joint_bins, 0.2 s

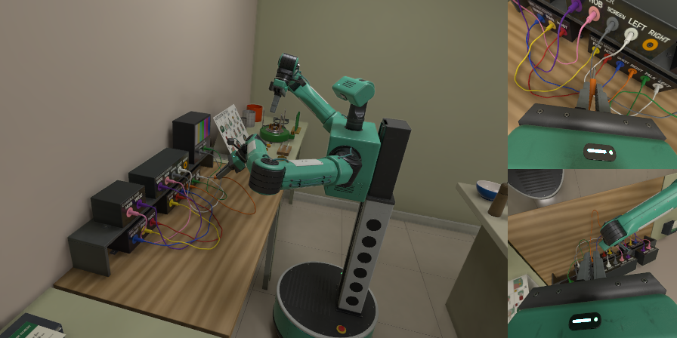R joints 124 14 -72 98 -62 88 -84, 410 92 453, 15 34 -93, 0 94 35, 5. L joints 105 54 -102 128 -128 92 99, 579 276 179, 65 29 -70, 41 -91 0, 12. Torso joints 600. Base. Camera 157 1436 785, 21 -89 -42, -96 -26 8

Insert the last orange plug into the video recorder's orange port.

128 128 128 127 128 128 128 18 126 116 130 109 129 97 95 0 128 128 128 128
